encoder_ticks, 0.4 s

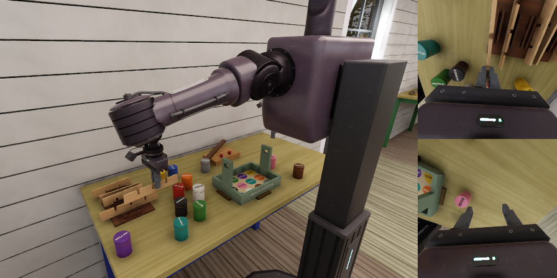R joints 107 65 -126 120 -69 -4 -71, 377 -287 153, 0 0 -100, 54 -84 0, 68. L joints 18 76 -33 109 -80 -18 29, 366 386 105, 0 0 -100, 100 9 0, 6. Torso joints 830. Base. Camera -340 669 575, 75 -55 -37, -60 -80 0
3266,2792,614,3418,1263,2003,1245,68,2255,2910,1670,3284,1133,1846,2373,6,830,0,0,2048

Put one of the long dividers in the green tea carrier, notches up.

3257,2795,626,3417,1258,2002,1421,68,2562,2798,1338,3353,1097,1806,2586,7,830,0,0,2048
